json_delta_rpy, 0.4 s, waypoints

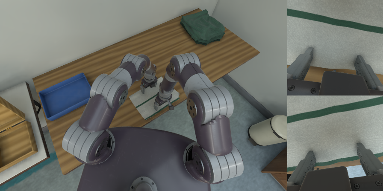R 408 -58 15, 0 0 -100, 67 -74 0, 92. L 521 46 14, 0 0 -100, -67 74 0, 92. Base. Head 8 62. Camera 5 9 878, 46 7 -88, 14 -99 0

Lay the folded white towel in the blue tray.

{"right": {"position": {"x": -0.1, "y": -0.1, "z": -2.8}, "rotation": {"roll": 0.0, "pitch": 0.1, "yaw": 0.0}, "grip": 0.89}, "left": {"position": {"x": -0.3, "y": 0.0, "z": -2.6}, "rotation": {"roll": -0.5, "pitch": 0.0, "yaw": 0.0}, "grip": 0.88}, "base": {"forward": 0.0, "left": 0.1, "turn_left": 0.0}}
